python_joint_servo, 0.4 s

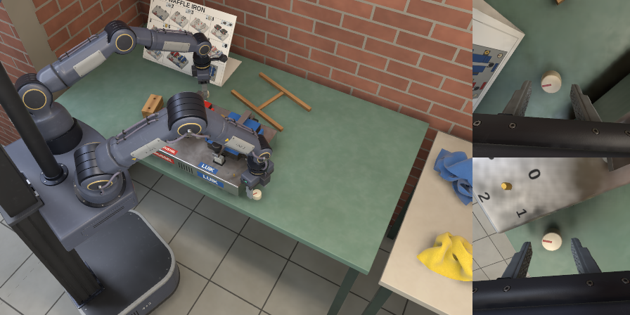R joints 24 44 -9 86 -16 41 -111, 472 -442 864, 0 0 -100, 100 3 0, 56. L joints -13 79 -10 39 -11 66 -21, 662 76 865, 0 0 -100, -60 -80 -1, 56. Torso joints 580. Base. Camera -114 -1017 2096, 40 47 -79, 75 -67 -1
right.servo_j([0.422, 0.775, -0.164, 1.499, -0.283, 0.712, -1.933])
right.gripper.move(0.056)
left.servo_j([-0.230, 1.382, -0.181, 0.684, -0.186, 1.146, -0.367])
left.gripper.move(0.056)
torso.move(0.580)
base.move(0.000, 0.000, 0.000)

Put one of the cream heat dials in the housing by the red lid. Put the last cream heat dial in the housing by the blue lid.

right.servo_j([0.440, 0.838, -0.166, 1.481, -0.283, 0.662, -1.918])
left.servo_j([-0.215, 1.432, -0.185, 0.668, -0.184, 1.110, -0.350])
